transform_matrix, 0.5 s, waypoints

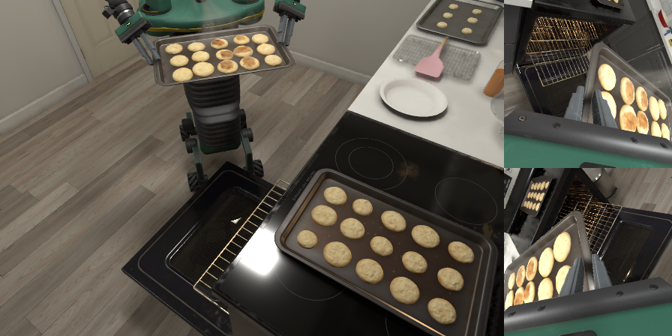R 495 -235 728, 66 37 -65, -1 -86 -50, 17. L 495 230 730, 66 -36 -66, 1 -87 49, 17. Base. Camera 1570 -154 1330, -64 15 -75, 24 97 -1
right matrix: 0.752 -0.010 0.659 0.495 -0.337 -0.865 0.372 -0.235 0.566 -0.502 -0.654 0.728; gripper: 0.017
left matrix: 0.755 0.012 0.656 0.495 0.330 -0.871 -0.364 0.230 0.567 0.491 -0.661 0.730; gripper: 0.017
base: 0.000 0.000 0.000

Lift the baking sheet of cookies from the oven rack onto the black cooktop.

right matrix: 0.753 -0.005 0.658 0.495 -0.332 -0.866 0.374 -0.227 0.568 -0.500 -0.654 0.731; gripper: 0.000
left matrix: 0.754 0.000 0.657 0.495 0.329 -0.866 -0.377 0.232 0.569 0.500 -0.653 0.731; gripper: 0.000
base: 0.025 0.099 -0.139
